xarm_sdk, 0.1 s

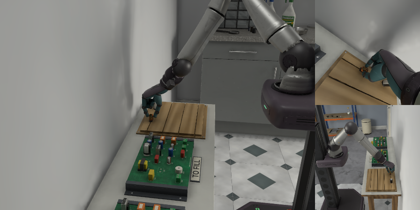R 576 -70 30, 3 0 -100, 100 0 3, 6, tips 15 31 125, 15 62 126, 7 43 74, -10 41 66, -21 40 59. Base. Camera 347 1111 586, 15 -91 -39, -99 -17 -1
arm.set_servo_cartesian([576.1, -70.0, 30.1, 178.1, 0.0, 89.9])
arm.set_gripper_position(56)
arm.move_thumb(15.4, 31.1, 124.8)
arm.move_index(15.4, 61.6, 126.1)
arm.move_middle(6.6, 43.2, 74.0)
arm.move_ring(-9.8, 40.6, 65.7)
arm.move_little(-21.0, 39.6, 59.3)
base.move(0.0, 0.0, 0.0)

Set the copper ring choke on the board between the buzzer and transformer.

arm.set_servo_cartesian([576.2, -70.0, 26.1, 178.1, 0.0, 89.9])
arm.set_gripper_position(0)
arm.move_thumb(15.4, 37.1, 124.8)
arm.move_index(16.4, 54.6, 126.1)
arm.move_middle(6.6, 43.3, 73.8)
arm.move_ring(-9.8, 40.5, 65.1)
arm.move_little(-20.8, 39.6, 59.3)
